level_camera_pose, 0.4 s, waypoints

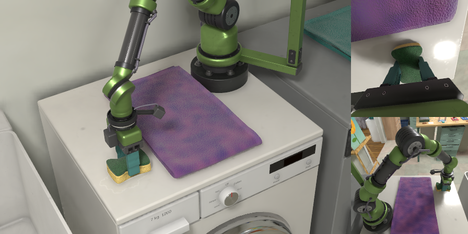R -163 944 1067, 0 100 -1, 50 -1 -87, 47. Camera 966, -3 60 80, 100 5 0
R459736517500600499550499413047

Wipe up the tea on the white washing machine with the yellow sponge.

R455736526500600500549500413045
